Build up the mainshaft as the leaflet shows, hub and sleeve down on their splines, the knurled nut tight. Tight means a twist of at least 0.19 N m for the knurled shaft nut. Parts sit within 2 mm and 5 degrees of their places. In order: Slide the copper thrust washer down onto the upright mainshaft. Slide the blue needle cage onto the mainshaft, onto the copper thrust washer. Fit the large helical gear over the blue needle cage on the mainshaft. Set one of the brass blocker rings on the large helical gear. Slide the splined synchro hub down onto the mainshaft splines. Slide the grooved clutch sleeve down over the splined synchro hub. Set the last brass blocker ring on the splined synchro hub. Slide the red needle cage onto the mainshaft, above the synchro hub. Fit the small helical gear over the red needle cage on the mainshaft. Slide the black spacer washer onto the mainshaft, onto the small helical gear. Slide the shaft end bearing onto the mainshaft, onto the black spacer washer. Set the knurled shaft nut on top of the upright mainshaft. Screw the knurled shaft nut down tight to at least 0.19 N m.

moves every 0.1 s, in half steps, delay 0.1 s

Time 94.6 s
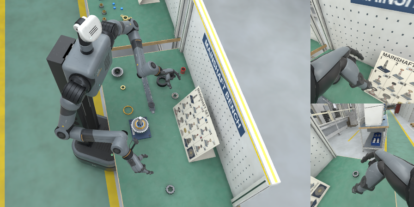C561 R512906379563575522525508403056t517497624i528595625m506544575r487540567e394892423 L555907519551574456442492419052t516500623i528407625m506457575r487460566e480871601

R500524500e499524503 L500524500e502524499
R500538500e498536501 L500540500e502536499
R500550500e497542504 L500550500e499544498
R500552500e497542504 L500550500e499544498
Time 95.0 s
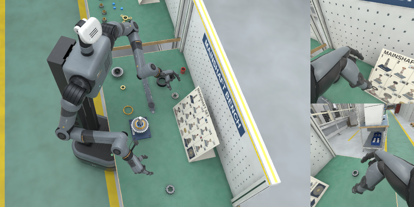C561 R512911379563575522525508403056t517497624i528595625m506544575r487540567e394897424 L555912519551574456442492419052t516500623i528407625m506457575r487460566e480875601

R500542500e498540501 L500542500e500542500
R500540500e498540501 L500540500e500540500
R500536500e500540500 L498538501e500540500
R501536502e500540500 L498536501e502540499
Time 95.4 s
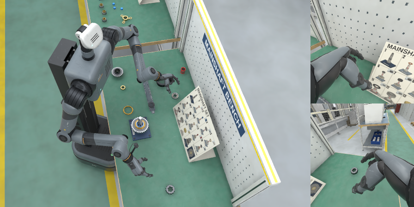C561 R512922379563575522525508403056t517497624i528595625m506544575r487540567e394906424 L555922519551574456442492419052t516500623i528407625m506457575r487460566e479885601

R500528500e501540497 L500528500e503538501
R500516500e500526496 L500516500e504524500
L500504500
hold
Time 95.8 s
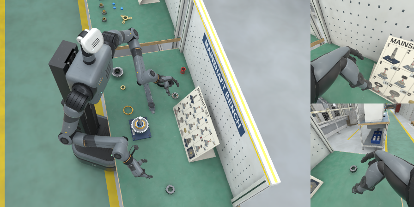C561 R512928379563575522525508403056t517497624i528595625m506544575r487540567e394914423 L555928519551574456442492419052t516500623i528407625m506457575r487460566e480892601

hold
hold
hold
R500500500t500499500i500501500
Rt500496500i500504500
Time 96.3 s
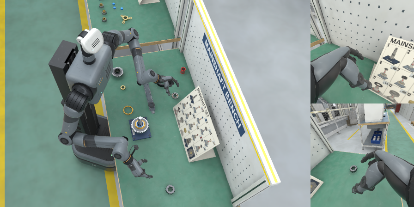C561 R512928379563575522525508403057t517497623i528596625m506544575r487540567e394914423 L555928519551574456442492419052t516500623i528407625m506457575r487460566e480892601

Rt500493499i501508500
Rt501492498i501508499
Rt500494499
Rt500496499i500502499
hold
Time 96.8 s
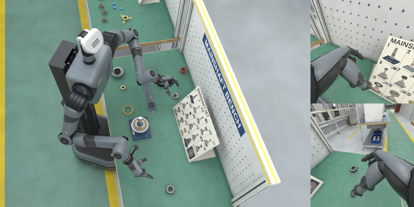C561 R512928379563575522525508403069t517488622i529602625m506544575r487540567e394914423 L555928519551574456442492419052t516500623i528407625m506457575r487460566e480892601

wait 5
R510512490500498500500t500507502i500501500
R524526478500492500500t500512502i499495500
R539542463500484500500i499490500
R552554453500478500500i500496500
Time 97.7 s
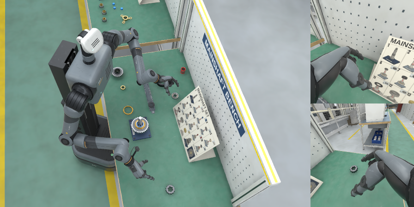C561 R515930377562575524528508404062t517493623i528600625m506544575r487540567e396914421 L555928519551574456442492419052t516500623i528407625m506457575r487460566e480892601

R557562446498474501500t500503500i500496500
R561564444498470501500t500507501i500493501m500500499r500500499
R561562444500468500500t500501500i500499500m500500501r500499500
R561562444498470501500t500505500i500496500m500499500r500500499
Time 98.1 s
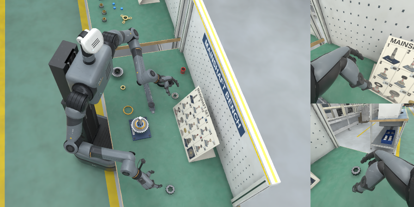C561 R527944366555575536546508412050t517501624i528591626m506544575r487540567e406910407 L555928519551574456442492419052t516500623i528407625m506457575r487460566e480892601

R557558446497474499500t500514500i499488500m500500497r500500498
R550552450497478499500t500501500i500499500m500500499r500501500
R538540461498486501500t500493499i501506499m500500501r500500501
R525526475498492501500t500490499m500500502
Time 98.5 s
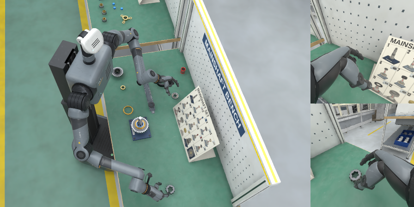C561 R539957355547575546563507423037t517510624i527583626m506544573r487540565e424901395 L555928519551574456442492419052t516500623i528407625m506457575r487460566e480892601

R513514491
hold
hold
hold
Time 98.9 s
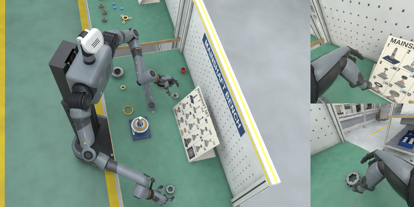C561 R543960352545576547566507425051t517501623i528592625m506544575r487540566e432898394 L555928519551574456442492419052t516500623i528407625m506457575r487460566e480892601

hold
R500500500
hold
hold
R512506514
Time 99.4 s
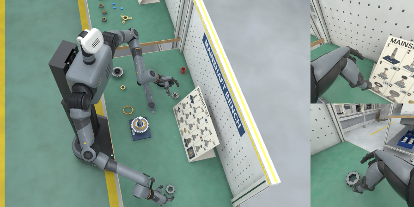C561 R543960352545576547566507425051t517501623i528592625m506544575r487540566e432898394 L555928519551574456442492419052t516500623i528407625m506457575r487460566e480892601

R524516528
R527532533
R524544528
R514546517
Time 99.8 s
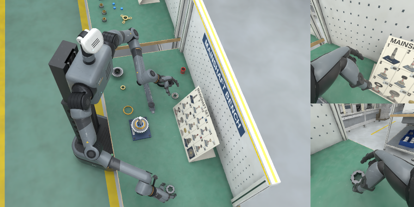C561 R547965357545576547566507425051t517501623i528592625m506544575r487540566e436900397 L555928519551574456442492419052t516500623i528407625m506457575r487460566e480892601

R504538507
R500528500
R499518498
R500510500
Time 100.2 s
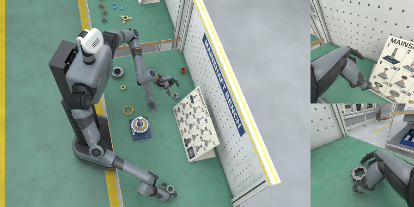C561 R548973358545576547566507425051t517501623i528592625m506544575r487540566e442900400 L555928519551574456442492419052t516500623i528407625m506457575r487460566e480892601

hold
R500500500
hold
Rt500504500i500496500
Rt500506500i499494500
Rt500506500i500494500
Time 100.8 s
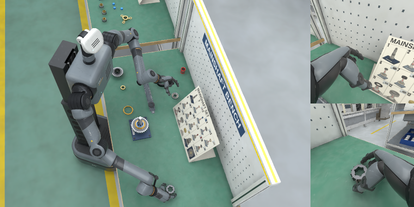C561 R548974359545576547566507425048t517503623i527590625m506544575r487540566e443900400 L555928519551574456442492419052t516500623i528407625m506457575r487460566e480892601

Rt500505500i500494500
Rt500505500i500494500
Rt500504500i500494500
Rt500503500i500499500
Ri500496500
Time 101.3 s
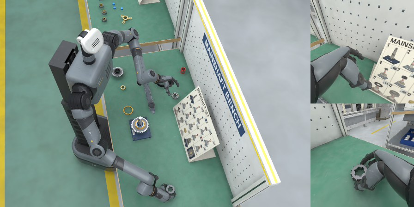C561 R549974359545576547566507425037t517509623i527583625m506544575r487540566e443900400 L555928519551574456442492419052t516500623i528407625m506457575r487460566e480892601

Rt500511500i499488499m500500498r500500498
Rt501518498i499480497m500500497r500500497
Rt501520498i498479497m500500497r500500497
Rt502522497i498478496m500500497r500500497
Rt502522497m500500497r500500497
Rm500500497r500500497
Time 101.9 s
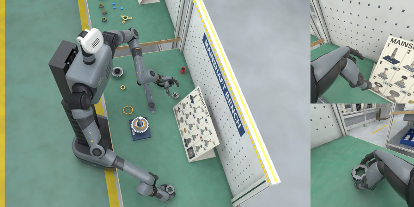C561 R549974359545576547566507425033t516512623i526578625m506544571r487540563e443900400 L555928519551574456442492419052t516500623i528407625m506457575r487460566e480892601

R500498500m500500497r500500497
R500492500t503521497i498480496m500500497
R500484500m500500497r500501498
R500480500
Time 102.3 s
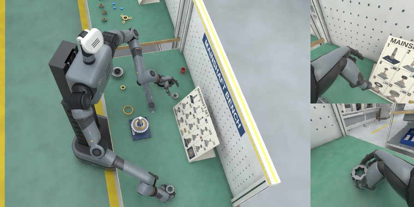C561 R548973359545576547566507425031t515514623i526578624m506544567r487540559e442900400 L555928519551574456442492419052t516500623i528407625m506457575r487460566e480892601

R500476500t505519497m500501498r500501498
R500468500
R499462498
R499464498m500500499r500501499e481494486
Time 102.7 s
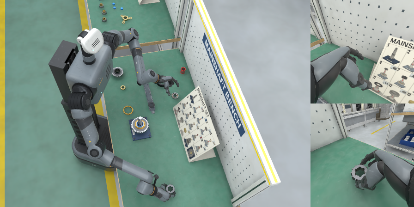C561 R548968359545576547566507425031t515514623i526578624m506545564r487542557e439900399 L555928519551574456442492419052t516500623i528407625m506457575r487460566e480892601

R498472501
R500482500
hold
hold
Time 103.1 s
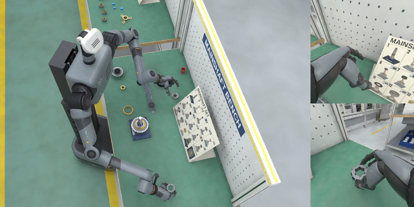C561 R548963358545576547566507425031t516514623i526578624m506545564r486542556e436900397 L555928519551574456442492419052t516500623i528407625m506457575r487460566e480892601

hold
R498494501 L500494500
R498482501e497484499 L500482500e502486499
R498466501e500466500 L498468501e500468500
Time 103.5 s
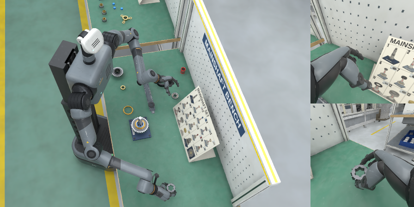C561 R548962358545576547566507425031t516514623i526578624m506545564r486542556e435900397 L555928519551574456442492419052t516500623i528407625m506457575r487460566e480892601

R500452500e499456498 L498454501e500458500
R498448501e496458497 L498450501e502458499
R498450501e496460497 L498452501e502458499
R500456500e497460499 L500458500e500460500
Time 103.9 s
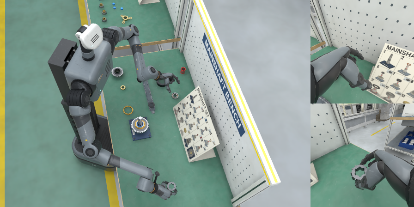C561 R548952358545576547566507425031t516514623i526578624m506545564r486542556e435891396 L555917519551574456442492419052t517500623i528407625m506457575r487460566e480884601

R500460500e500460500 L500462500e500462500
R500460500e500460500 L500462500e500462500
R498462501e501460502 L498464501e500462500
R498472501e506462503 L499474503e499464498
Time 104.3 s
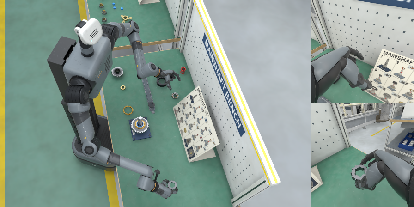C561 R549943358545576547566507425031t516514623i526578624m506545564r486542556e435883396 L555909519551574456442492419052t516500623i528407625m506457575r487460566e480875601

hold
hold
hold
L500498500
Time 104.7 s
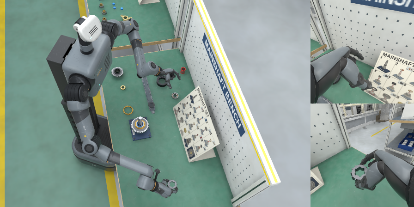C561 R548941359545576547566507425031t516514623i526578624m506545564r486542556e436878397 L555907519551574456442492419052t517500623i528407625m506457575r487460566e480870601

hold
R496494505t505520497
R490484519500496500500
R483474536500488500500
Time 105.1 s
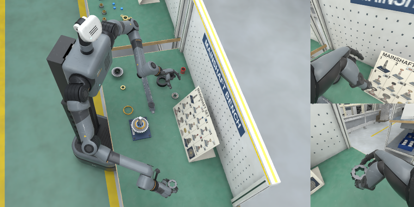C561 R548941359545576547566507425031t516514623i526578624m506545564r486542556e435878397 L555907519551574456442492419052t517500623i528407625m506457575r487460566e480870601

R475464555500482500500
R468460570500476500500t504522497i498478496
R464462579497470499500
R463468582497468499500
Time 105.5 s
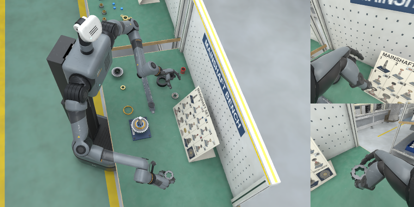C561 R542933373537576553577507436031t517514623i526578625m506545564r486542556e424879395 L555907519551574456442492419052t517500623i528407625m506457575r487460566e480870601

R464472584500466500500
R464476584501464502500
R465480585501464502500
R463482586500464500500
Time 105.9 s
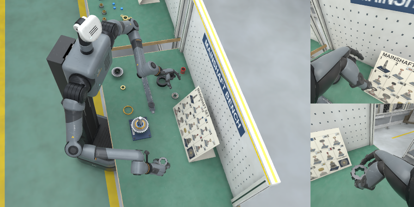C561 R533928391523577559590506457031t517514624i526577625m506545564r486542556e414877393 L555907519551574456442492419052t517500623i528407625m506457575r487460566e480870601

R464484588500462500500
R464488588498462501500
R464492588498462501500
R464494588500462500500
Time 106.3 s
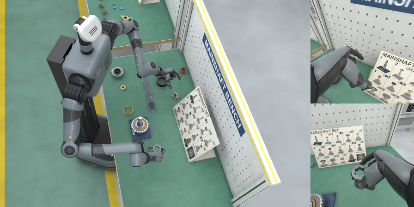C561 R525925410505578562598506483031t517514624i526577625m506545564r486542556e410875391 L555907519551574456442492419052t517500623i528407625m506457575r487460566e480870601

R464494588501462502500
R465496590499464503500
R465498590498466501500
R463500591500466500500
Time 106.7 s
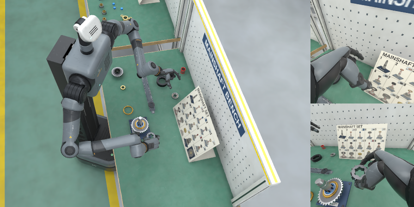C561 R516925430488579560599507511031t517514624i526577625m506545564r486542556e409874391 L555907519551574456442492419052t517500623i528407625m506457575r487460566e480870601

R465500585500470500500
R467502577500474500500
R475502559500482500500
R484500538500490500500
